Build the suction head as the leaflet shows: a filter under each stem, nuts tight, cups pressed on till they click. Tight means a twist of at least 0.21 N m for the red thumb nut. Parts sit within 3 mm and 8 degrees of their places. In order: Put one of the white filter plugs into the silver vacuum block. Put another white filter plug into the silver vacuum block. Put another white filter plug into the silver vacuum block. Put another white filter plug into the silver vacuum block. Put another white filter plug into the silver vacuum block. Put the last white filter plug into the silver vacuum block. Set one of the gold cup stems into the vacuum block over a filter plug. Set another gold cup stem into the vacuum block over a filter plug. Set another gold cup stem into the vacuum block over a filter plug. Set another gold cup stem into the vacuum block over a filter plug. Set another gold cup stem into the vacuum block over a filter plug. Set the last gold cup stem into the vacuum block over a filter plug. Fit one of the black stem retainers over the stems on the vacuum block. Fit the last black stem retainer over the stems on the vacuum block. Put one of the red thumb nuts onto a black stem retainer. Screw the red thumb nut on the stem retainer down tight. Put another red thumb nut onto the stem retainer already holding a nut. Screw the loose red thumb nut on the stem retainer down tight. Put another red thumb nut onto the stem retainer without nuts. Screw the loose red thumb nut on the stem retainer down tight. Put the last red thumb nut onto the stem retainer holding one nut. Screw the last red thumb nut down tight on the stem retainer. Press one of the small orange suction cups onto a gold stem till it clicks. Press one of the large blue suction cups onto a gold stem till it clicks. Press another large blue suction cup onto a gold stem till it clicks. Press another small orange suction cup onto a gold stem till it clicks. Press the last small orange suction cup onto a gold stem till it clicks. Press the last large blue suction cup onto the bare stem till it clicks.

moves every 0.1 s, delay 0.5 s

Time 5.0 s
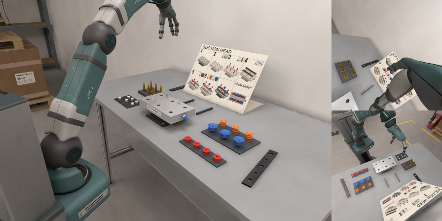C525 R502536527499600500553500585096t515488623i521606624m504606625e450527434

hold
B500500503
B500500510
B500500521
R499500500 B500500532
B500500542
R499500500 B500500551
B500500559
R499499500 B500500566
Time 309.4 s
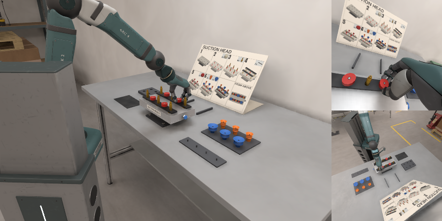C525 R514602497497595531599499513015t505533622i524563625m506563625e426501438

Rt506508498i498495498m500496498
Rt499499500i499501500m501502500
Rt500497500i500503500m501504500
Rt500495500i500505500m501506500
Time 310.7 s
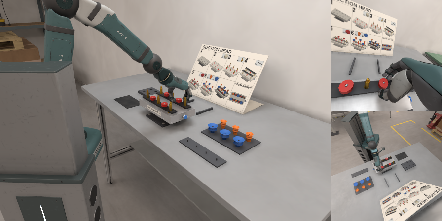C525 R514602497498593537600500505035t514522624i524572626m507572625e425501438

R500501501498498500500t501504499i500498499
R500501502495495500500t501509499i499495499m500497500
R500501503491489499500t501513497i499493498m500494498
R500501503486483498500t501510498i499495499
R500500505481475495500t499494501i500504501m500500501
R499499505477467491500t499492502
R498500505476462487500t498492501i501504501
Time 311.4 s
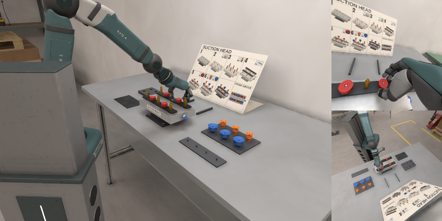C525 R514602497498593536600500507031t515525624i524569625m506572625e426501438

R497500505477460484500t499497500i501501500
R495500504479462482500t500501500
R495501503483468482500
R497501502491481488500
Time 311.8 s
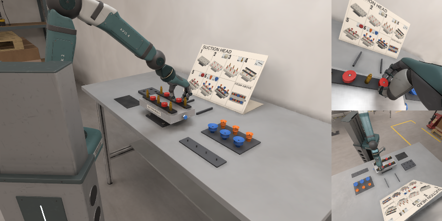C525 R514602497496599513594499535027t516527624i523568625m506569625e428501439

R499500501497493495500
hold
hold
Rt500506500i500496500m500495500
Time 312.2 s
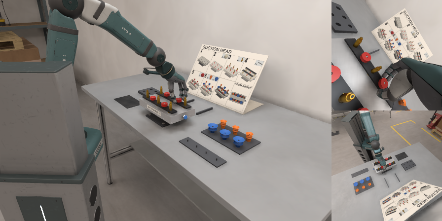C525 R514602497521596484561500580032t515523625i524570625m506570625e427501440

hold
Rt500506500i499496500m500495500
R500500500500501501500t500501500i499501500m500495500
R500500500501502502500t500507498i499497499m500497499
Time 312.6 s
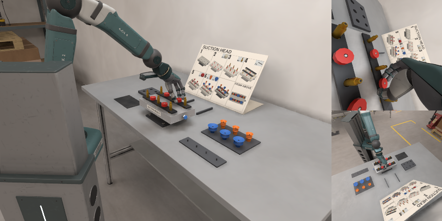C525 R514602497530594482551500586031t515524625i524570625m506570625e426501440

R500500500502503502500t502520493i499490497m500491496
R501500499504507505500t503531487i498484495m499486493
R502500499506512508500t504533485i498482494m499484492
R502499499508517511500
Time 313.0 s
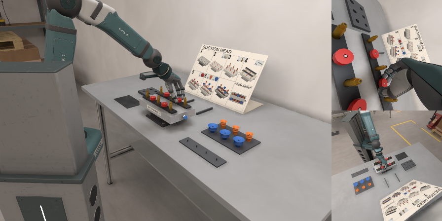C525 R514602498530594482552500586024t515528625i524568626m506565626e426501440

R503499499510521512500i498482494
R503499499512523512500t506531487m500485494
R503499498514525511500m500486494
R502499497515526509500
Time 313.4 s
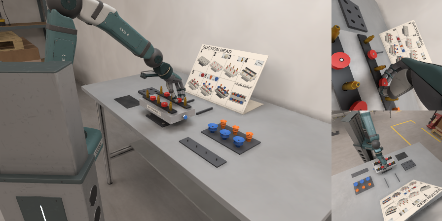C525 R514602497521596484561500580019t515531624i523567625m506563624e427501440

R502499496516525508500t511532486i498487495
R502500495516525507500
R501500495517525506500t515531487m499484494
R500500495518523504500t517531486
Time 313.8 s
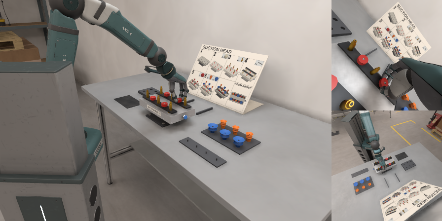C525 R514602497502600497583500556017t510531623i524563625m506563624e428502440

R500501494516520503500t519530487m498482493
R500501496510512502500
R501501497504505501500t521530487i496486495m497481491
R501501498
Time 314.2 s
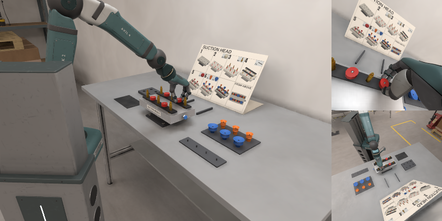C525 R514602497495597522597500524015t505533622i525562624m507565624e427501439

Rt522530486i496485494m498483492
Rt514523491i497488495m499488495
Rt506508499i499496499m500496499
Rt500499500i500501500m501502501
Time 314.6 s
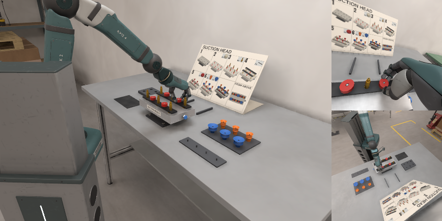C525 R514602497498593537600500506014t506534622i525563625m507564625e425501438

Rt500496500i500503500m501504500
Rt501495500i500505500m501506500
Rt506490501i499507500m501509501
Rt508491502i498505500m501509501
Rt507494502i498501501m500508502
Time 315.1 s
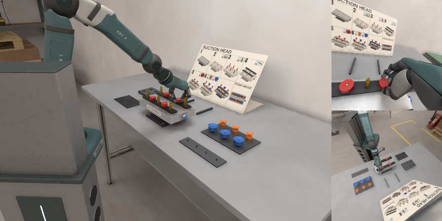C525 R514602497498593537600500506016t505533622i526564625m505563624e425501438

Rt504498501i499499500m500507501
Rt503500500m500505501
Rm500504502
Rt501500500
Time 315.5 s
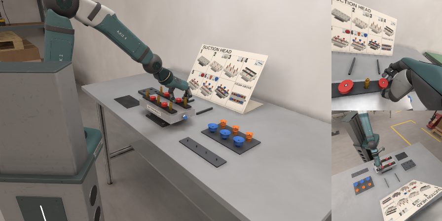C525 R514602496498593537600500505032t510524623i525572625m507571624e425501438

hold
Rm500495499
Rm500494499
R500499500t500497500i500503500m500498499
R500492500
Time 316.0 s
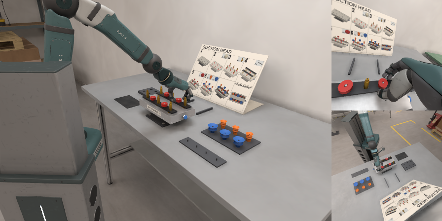C525 R514602496498593538600500505036t515523624i524571625m507576626e425501438

R499483500
R499478500
R501477500
R504477497499500500500
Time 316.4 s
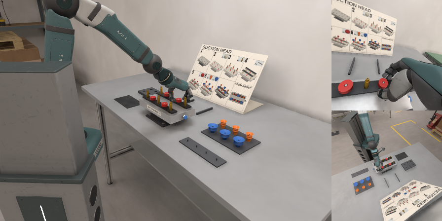C525 R514602496498593538600500505035t515522624i524571625m507574626e425501438

R509478494
R519487486497501499500
R531496478495502499500
R537504473494502499500
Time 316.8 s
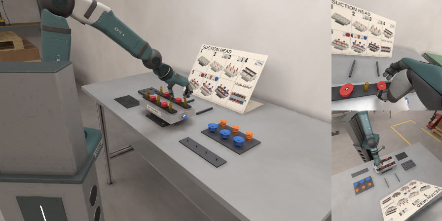C525 R514595496498593538600500505039t515520624i524573625m507574625e421500435

R538507471493501498500
R538509471493501498500
R538510471493501499500
R539512470493501499500
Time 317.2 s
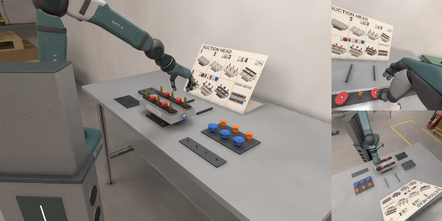C525 R520588492499594534600499504039t515520624i524573625m507574625e422500435

R538512470494500499500
R538511470494500499500
R538511470494499499500
R538512470493499500500
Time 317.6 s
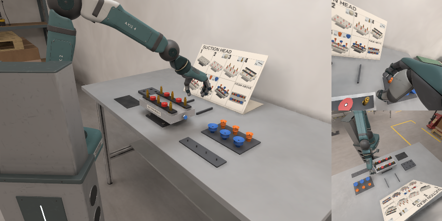C525 R535591481501597525600498502039t515520624i524573625m507574625e433502437

R538512471494499500500
R537513471494499500500
R537514471494498499500
R536517472494498500500
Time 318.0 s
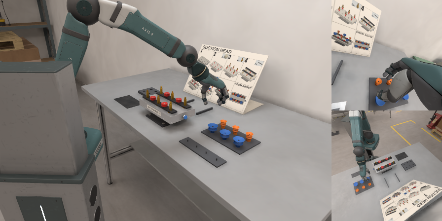C525 R551596469501599516600498502039t515520624i524573625m507574625e446507438

R533519474495498500500
R524520481496498500500
R514520488
R506514494499499499500
